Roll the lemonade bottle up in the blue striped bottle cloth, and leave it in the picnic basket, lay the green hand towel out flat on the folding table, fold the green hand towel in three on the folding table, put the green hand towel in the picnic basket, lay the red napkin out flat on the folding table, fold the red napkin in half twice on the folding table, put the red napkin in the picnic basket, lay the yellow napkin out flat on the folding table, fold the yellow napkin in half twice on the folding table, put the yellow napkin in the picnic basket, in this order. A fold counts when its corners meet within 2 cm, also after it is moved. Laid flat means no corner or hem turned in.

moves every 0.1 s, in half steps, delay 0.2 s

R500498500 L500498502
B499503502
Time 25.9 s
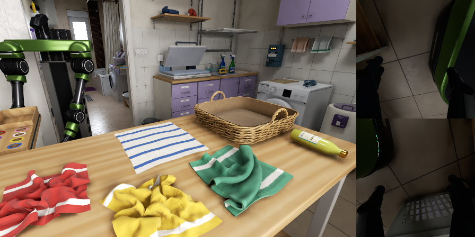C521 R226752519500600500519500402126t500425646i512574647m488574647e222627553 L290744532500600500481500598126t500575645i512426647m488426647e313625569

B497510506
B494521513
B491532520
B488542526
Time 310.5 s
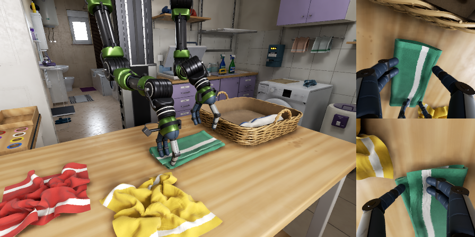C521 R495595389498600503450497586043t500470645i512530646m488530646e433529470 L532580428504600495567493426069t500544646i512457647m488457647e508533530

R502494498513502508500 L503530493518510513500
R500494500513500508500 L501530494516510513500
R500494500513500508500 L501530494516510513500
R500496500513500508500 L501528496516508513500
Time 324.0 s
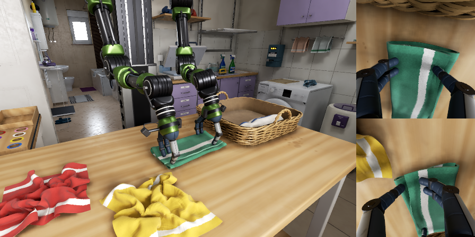C521 R496592389500599515453487587032t500470645i512515646m488523646e435527465 L534593426490599513558517420070t500544646i512457647m488457647e512529518

R484482515478498500500
R488484512484498499500 Lt500501499
hold
hold
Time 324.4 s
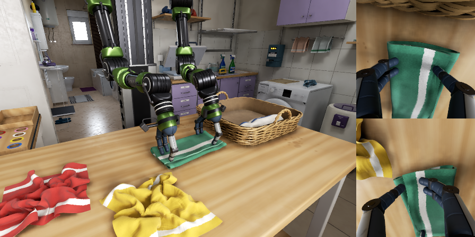C521 R494591390500600504452496588032t500470645i512515646m488523646e431530471 L534593427490599513558517420070t500544646i512457647m488457647e512529518

R498498502
hold
Lt500500501
Rt500493500i500511500m500510500
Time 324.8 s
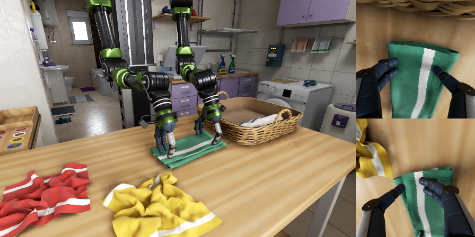C521 R493589391500600500451500587032t500470645i512515646m488523646e430531474 L534594427490599513558517420070t500544645i512457647m488457647e512529518

Ri500514501m500521502
Ri500514500m500522502
Ri500514500m500522500
Rm500522498
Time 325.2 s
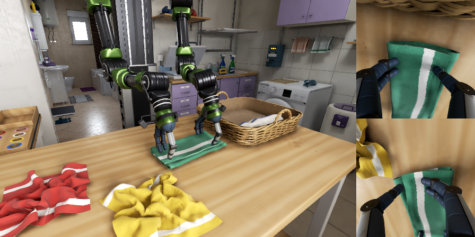C521 R493589391500600500451500587044t500465645i512522647m488531647e429531474 L534593427490599513558517420070t500544645i512457647m488457647e512529518

Rm500522497
Rm500519497
Rm500514497
Rm500511498
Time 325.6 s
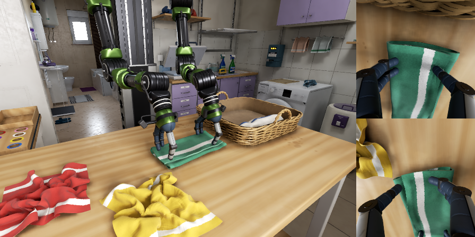C521 R493590391500600500451500587066t500463645i512535647m488558647e429531474 L534594426490599513558517420070t500544646i512457647m488457647e512529518

Rm500509498
Rm500508498
Rm500508498
Rm500507498
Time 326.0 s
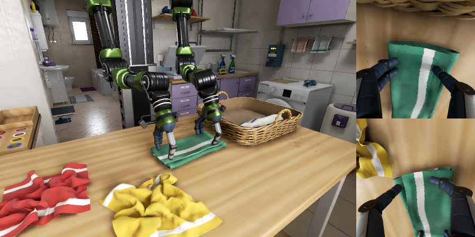C521 R493590391500600500451500587075t500463645i512536647m488574644e429531474 L534594427490599513558517420070t500544646i512457647m488457647e512529518

Rm500507498
Rm500507497
R496498503m500506497
R487500508496498503500
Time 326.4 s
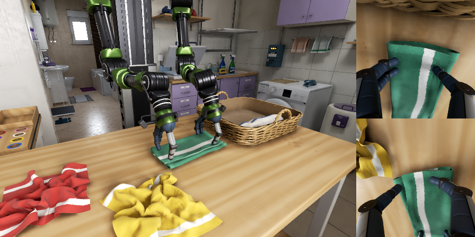C521 R493590391500600500451500587079t500463645i512536647m488584642e429531474 L534594427490599513558517420070t500544646i512457647m488457647e512529518

R476502516492496503500
R469504521490492504500
R469504521488492504500
R475506518490492504500
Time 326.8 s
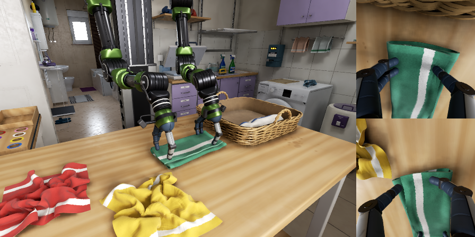C521 R491590392499600499451501587082t500463645i512536647m488589639e428531475 L534594426490599513558517420070t500544646i512457647m488457647e512529518

R482508513490494504500
R491508510
R495510507496496501500
R497512505
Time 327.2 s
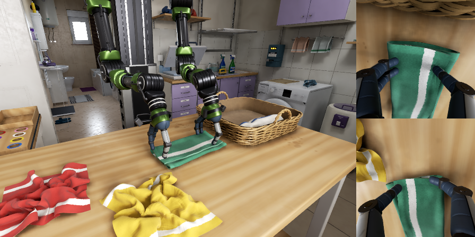C521 R487591394498600493447504585082t500463645i512536647m488589639e424533480 L533593427490599513558516420070t500544646i512457647m488457647e512529518

R498512502
R498510502
hold
hold
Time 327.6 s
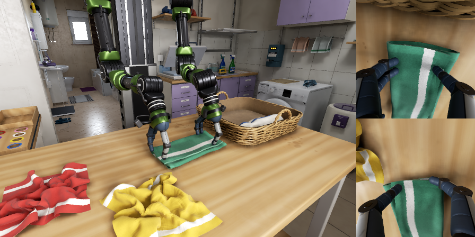C521 R486593395497600492446506584082t500463645i512536647m488589639e423534481 L534594426490599513558517420070t500544646i512457647m488457647e512529518

hold
R498500500
R496500499
R496502499
R496504501
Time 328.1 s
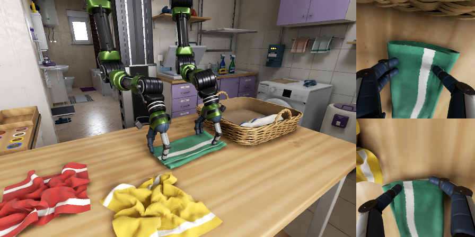C521 R486594395498600492446506584082t500463645i512536647m488589639e423534481 L534594427490599513558517420070t500544646i512457647m488457647e512529518

R498504502
R501504504
R503504504
R505502505
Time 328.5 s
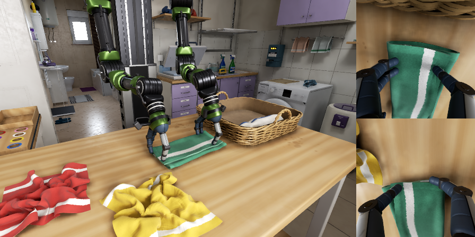C521 R486594395498600492446506584082t500463645i512536647m488589639e423534481 L534594427490599513558517420070t500544646i512457647m488457647e512529518

hold
hold
hold
hold
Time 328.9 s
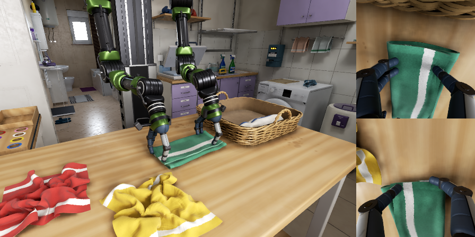C521 R486595395498600492446506584082t500463645i512536647m488589639e423534481 L534594427490599513558516420070t500544646i512457647m488457647e512529518

R500500502
R500502502
R500504502 Lt500500499
R500504502
R500504502
R500504502
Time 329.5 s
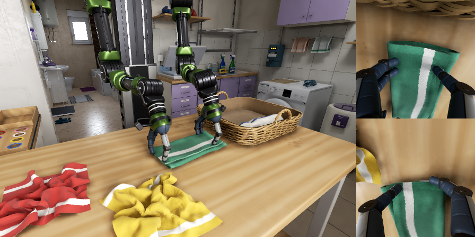C521 R487595395498600492446506584082t500463645i512536647m488589639e424534481 L534594427490599513558516420070t500544645i512457647m488457647e512529518

R500504502 Lt500500501
R500506502
R498506502
R500498502
